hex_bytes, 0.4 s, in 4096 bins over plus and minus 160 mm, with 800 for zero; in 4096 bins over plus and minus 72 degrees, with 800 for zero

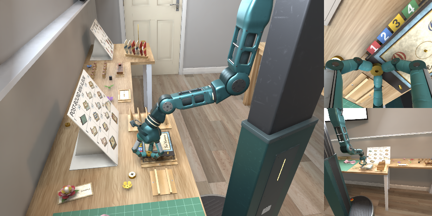R -43 682 753, 0 100 0, 93 0 37, 21, tips 0 -22 136, 15 9 136, -15 9 136. Base. Camera 709, 1 52 86, 100 -1 0

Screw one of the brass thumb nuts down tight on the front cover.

800800800800800800CE58007BE80884A82D8047B782D803800800800
